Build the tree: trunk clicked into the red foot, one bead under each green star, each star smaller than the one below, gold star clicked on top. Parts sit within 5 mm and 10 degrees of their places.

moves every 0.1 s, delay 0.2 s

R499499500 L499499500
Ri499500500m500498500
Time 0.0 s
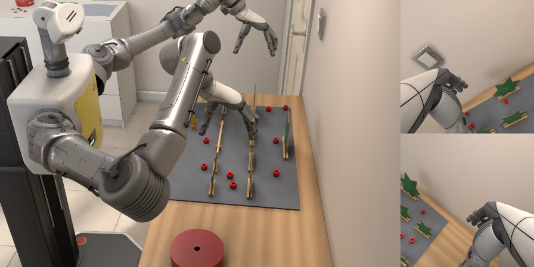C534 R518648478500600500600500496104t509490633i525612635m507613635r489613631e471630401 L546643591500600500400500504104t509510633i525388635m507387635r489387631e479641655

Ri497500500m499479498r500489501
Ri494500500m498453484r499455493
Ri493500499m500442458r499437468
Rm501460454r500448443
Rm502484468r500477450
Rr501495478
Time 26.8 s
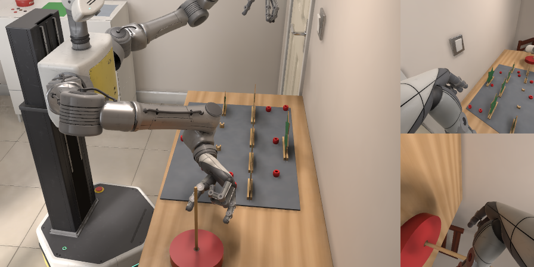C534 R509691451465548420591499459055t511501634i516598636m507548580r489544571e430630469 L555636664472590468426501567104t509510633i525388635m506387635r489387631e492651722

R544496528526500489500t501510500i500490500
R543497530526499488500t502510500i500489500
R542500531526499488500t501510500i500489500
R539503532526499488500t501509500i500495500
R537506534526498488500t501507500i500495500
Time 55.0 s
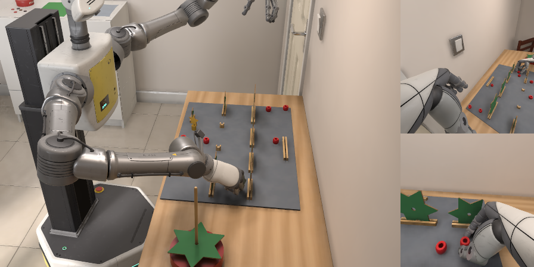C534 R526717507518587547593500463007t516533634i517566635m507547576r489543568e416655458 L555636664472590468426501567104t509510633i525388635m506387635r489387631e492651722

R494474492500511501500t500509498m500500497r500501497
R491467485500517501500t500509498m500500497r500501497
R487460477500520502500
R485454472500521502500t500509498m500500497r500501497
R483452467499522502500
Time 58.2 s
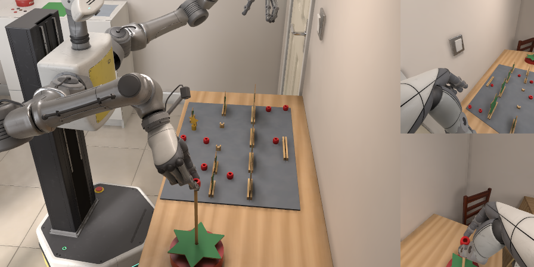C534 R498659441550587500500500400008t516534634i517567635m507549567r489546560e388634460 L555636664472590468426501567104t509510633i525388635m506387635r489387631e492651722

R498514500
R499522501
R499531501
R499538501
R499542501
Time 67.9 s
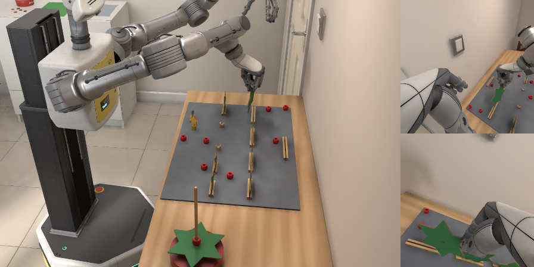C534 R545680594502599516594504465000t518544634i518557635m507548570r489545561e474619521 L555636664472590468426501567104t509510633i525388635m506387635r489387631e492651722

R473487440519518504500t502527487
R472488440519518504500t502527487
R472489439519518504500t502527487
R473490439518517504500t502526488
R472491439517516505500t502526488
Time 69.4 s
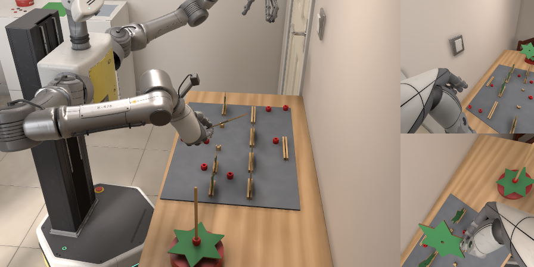C534 R506662500542545578527576441000t517544634i518557635m507549568r489547560e392634460 L554636664472590468426501567104t509510633i525388635m506387635r489387631e492651722

R473495444517518503500t502527487
R473495445518519503500t502527487
R474495445518520503500t502527488
R475496449518519503500t502527488
R478498454517519502500t502527488e487503503
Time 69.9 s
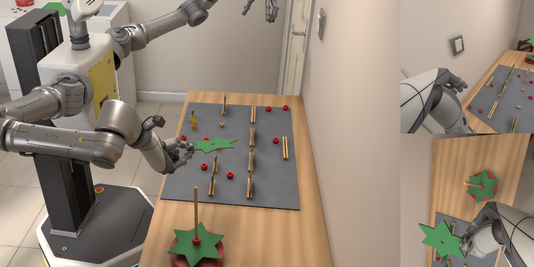C534 R493658468566524571505593464000t518544634i518557635m507549568r489547560e373634462 L554636664472590468426501567104t509510633i525388635m506387635r489387631e492651722

R482499462514517502500t502527487
R486500472511513501500t502527487
R491504483508509501500t502527487
R496508493t502527487
R498507498t502527488
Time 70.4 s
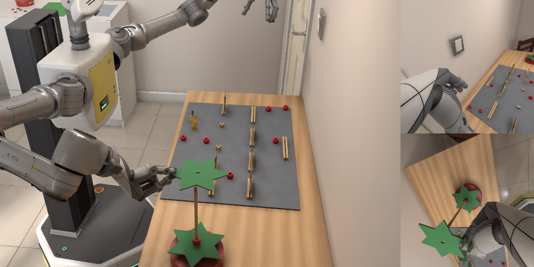C534 R484657444585509551494600492000t518544634i518557635m507549568r489547560e366635464 L554636663472590468426501567104t509510633i525388635m506387635r489387631e492651722

R499504500t502526488
Rt502527488
Rt502527487
Rt501527487
Rt501527487
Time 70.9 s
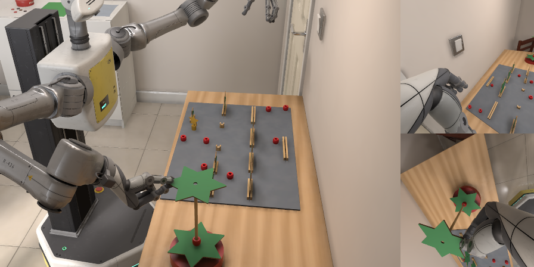C534 R483660441587508548493600496000t518544634i518557635m507549568r489547560e365635464 L554636663472590468426500567104t509510633i525388635m506387635r489387631e492651722

R499498502t501527487
R500498503t501527488
R500498503t501527488
Rt501527488
Rt501527487
Rt501527487
Rt501527487
R499500502t501527487
R498502502t501527488
R498505501t501527488
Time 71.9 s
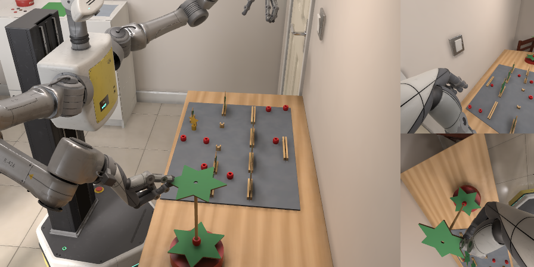C534 R483660442587508548493600496000t518544634i518557635m507549568r489547560e365635464 L554636663472590468426500567104t509510633i525388635m506387635r489387631e492651722

R499507501t501527488
R499508501t501527487
R499508501t501527487
R499505501t501527487
R499501501t501527488
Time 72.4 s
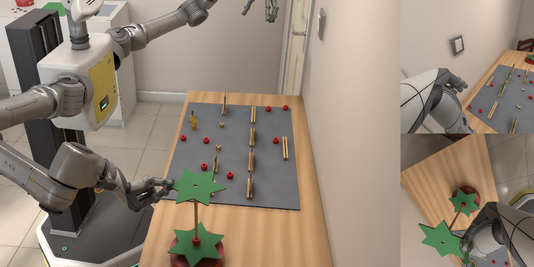C534 R483664442587508549493600496000t517544634i518557635m507549568r489547560e365635464 L554636663472590468426500567104t509510633i525388635m506387635r489387631e492651722

Rt501527488
Rt501527488
R499499501t501527487
R499509501t501527487
R499522501t501527487
R500533501t501527488
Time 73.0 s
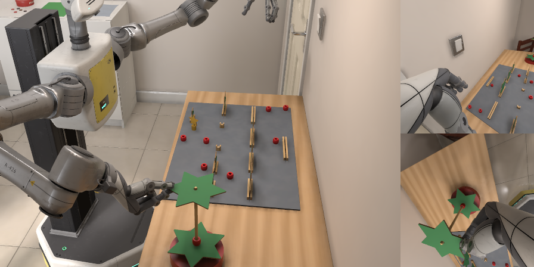C534 R483666442587508548493600496000t518544634i518557635m507549568r489547560e365635464 L554636663472590468426500567104t509510633i525388635m506387635r489387631e492651722

R499540501t501527488
R499542501t501527488
R499542501500501500500t501527487
R499540501t501527487
R498535501t501527487
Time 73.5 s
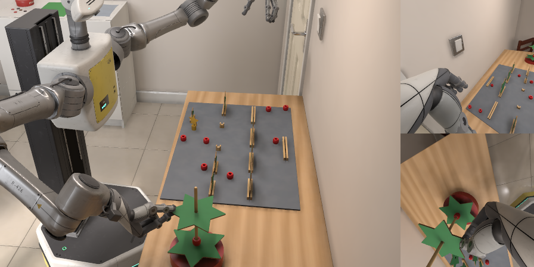C534 R483683442587508549493600496000t517544634i518557635m507549568r489547560e366636463 L554636663472590468426500567104t509510633i525388635m506387635r489387631e492651722

R499528501t501527488
R499520501t501527488
R499514501t501527488
R499510501t500523490i504476489
R499506501t500510496i502490496
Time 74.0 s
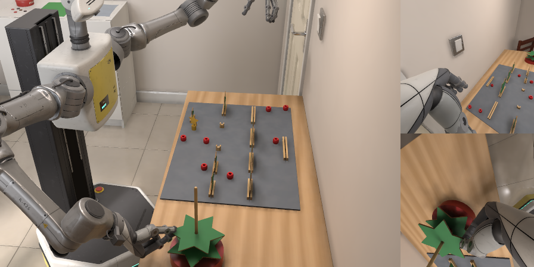C534 R483702442587508548493600496000t517544634i518557635m507549568r489547560e370638462 L555636663472590468426500567104t509510633i525388635m506387635r489387631e492651722

R499502501t500499500i499500500
R499500501i499500500
Ri500501500
Rt500500499
Rt500499499i500502499
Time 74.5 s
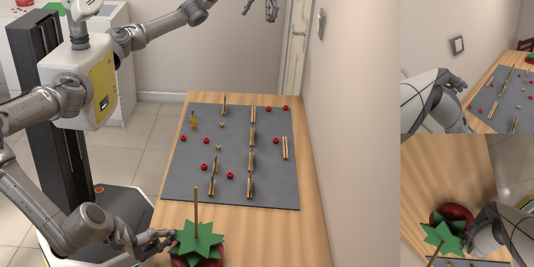C534 R483705442587508548493600496000t517542634i517559636m507549568r489547560e371638461 L554636663472590468426500567104t509510633i525388635m506387635r489387631e492651722

Rt499495500i499506499m500500502r500499502
Rt499494500i499507499m500499505r500497506
Rt499496500i499504500m500497506r500497507
Rt499497501i499502501m500500505r500498507
R492497500t499495501i499504501m500501504r500499505
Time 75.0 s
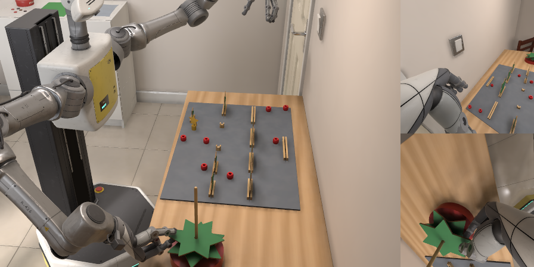C534 R483705442587508548493600496003t516537634i517565635m507548571r489545564e371638461 L554636663472590468426500567104t509510633i525388635m506387635r489387631e492651722

R482496499499499500500t499493500i500507500m500501504
R479491503494496500500t499493500i500507500r500500502
R484484510488492500500m500500502e481498507
R494480520483488500500m500500502
R505480529481486500500
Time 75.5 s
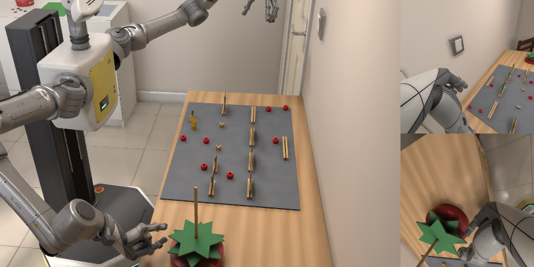C534 R476702443585511551493599490015t515529634i517572635m507548578r489543571e366636463 L554635663472590468426500567104t509510633i525388635m506387635r489387631e492651722

R513481537480485500500
R520481542479483500500m500499501
R524483545479481500500
R528485548479480499500
R531488549479480498500
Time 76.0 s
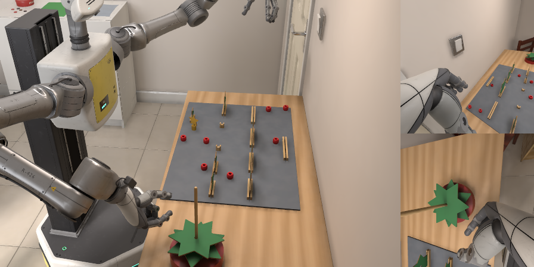C534 R481693461569532564502588453017t515527635i517574636m507547580r489543571e362635465 L554636664472590468426500567104t509510633i525388635m506387635r489387631e492651722

R533491549479479497500
R534495548479478497500
R534499546479478496500
R534504543479478495500
R533507541480477494500e549504495
